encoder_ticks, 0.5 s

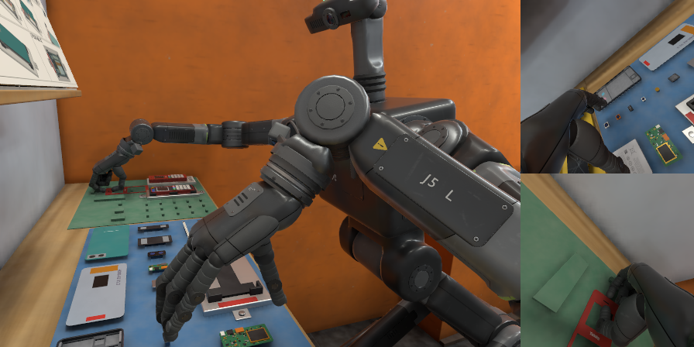R joints 81 62 -66 70 70 -56 2, 636 -494 -1, 3 -14 -99, 100 7 2, 6, tips 18 31 106, 18 60 108, 6 43 73, -10 40 65, -22 40 59. L joints 48 69 -15 131 66 -95 43, 432 318 96, -1 0 -100, -100 0 1, 96, tips 15 12 123, 21 -106 124, 4 -106 125, -13 -107 122, -28 -104 102. Torso joints 177. Base. Camera 503 635 316, -30 -93 -23, -95 30 3
2971,2749,1295,2846,2840,1411,2073,6,18,31,106,18,60,108,6,43,73,-10,40,65,-22,40,59,2596,2828,1883,3541,2794,967,2539,96,15,12,123,21,-106,124,4,-106,125,-13,-107,122,-28,-104,102,177,0,0,2048

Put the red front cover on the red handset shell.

2971,2749,1294,2846,2841,1411,2073,0,18,35,105,19,57,106,6,43,67,-10,40,59,-21,40,54,2596,2828,1882,3540,2794,967,2539,96,15,12,123,21,-106,124,4,-106,125,-13,-107,122,-28,-104,102,177,0,0,2048
